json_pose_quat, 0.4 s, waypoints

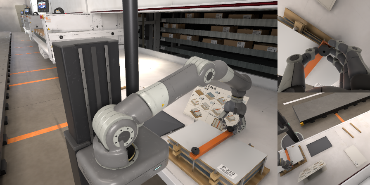R 104 739 721, 0 -1 -100, 88 47 0, 33, tips 0 -28 175, 30 23 177, 0 28 178, -30 23 177. Base. Camera 503 -238 1342, -73 55 -39, 61 79 -1
{"arm": {"position": [0.104, 0.739, 0.721], "rotation": [0.001, 0.516, 0.856, -0.003], "gripper": 0.033, "thumb": [0.000, -0.028, 0.175], "index": [0.030, 0.023, 0.177], "middle": [0.000, 0.028, 0.178], "ring": [-0.030, 0.023, 0.177]}, "base": [0.000, 0.000, 0.000]}

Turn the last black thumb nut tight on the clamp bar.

{"arm": {"position": [0.104, 0.741, 0.721], "rotation": [0.002, 0.823, 0.568, 0.001], "gripper": 0.017, "thumb": [0.000, -0.023, 0.174], "index": [0.030, 0.022, 0.177], "middle": [0.000, 0.022, 0.177]}}
